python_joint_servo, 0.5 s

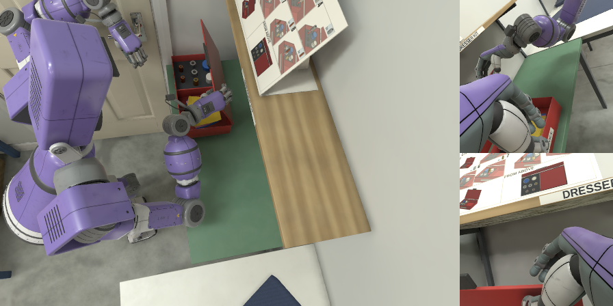R joints 69 12 -55 120 -14 -73 95, 548 98 270, 56 64 -53, 82 -35 44, 28, tips 15 25 124, 21 69 125, 4 68 125, -13 69 122. L joints 149 105 -101 125 -56 81 137, 315 312 272, 4 -8 -100, -37 92 -9, 13, tips 15 -33 125, 21 -60 126, 4 -61 125, -13 -61 121. Torso joints 422. Base. Camera 259 -389 1113, 24 28 -93, 89 -43 11
right.servo_j([1.196, 0.214, -0.957, 2.086, -0.244, -1.276, 1.665])
right.gripper.move(0.028)
right.move_thumb(0.015, 0.025, 0.124)
right.move_index(0.021, 0.069, 0.125)
right.move_middle(0.004, 0.068, 0.125)
right.move_ring(-0.013, 0.069, 0.122)
left.servo_j([2.597, 1.841, -1.760, 2.186, -0.970, 1.405, 2.385])
left.gripper.move(0.013)
left.move_thumb(0.015, -0.033, 0.125)
left.move_index(0.021, -0.060, 0.126)
left.move_middle(0.004, -0.061, 0.125)
left.move_ring(-0.013, -0.061, 0.121)
torso.move(0.422)
base.move(0.000, 0.000, 0.000)

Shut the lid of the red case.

right.servo_j([1.210, 0.156, -1.063, 2.052, -0.366, -1.315, 1.641])
right.gripper.move(0.027)
right.move_thumb(0.015, 0.027, 0.125)
right.move_ring(-0.013, 0.070, 0.122)
left.move_middle(0.004, -0.060, 0.126)
